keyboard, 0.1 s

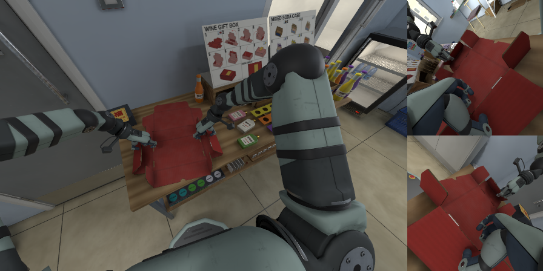R 9 516 393, 11 99 3, -96 11 -24, 29, tips 13 11 91, 13 68 92, 5 37 62, -9 34 55. L -260 517 329, -11 99 -1, -96 -11 -24, 29, tips 13 -11 91, 13 -68 92, 5 -37 63, -8 -33 55. Base. Camera 1368, 0 79 62, 100 0 0

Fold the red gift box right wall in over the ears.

R> a3 f4 k1 j4 x1 L> d3 f5 w1 i1 l4 x1
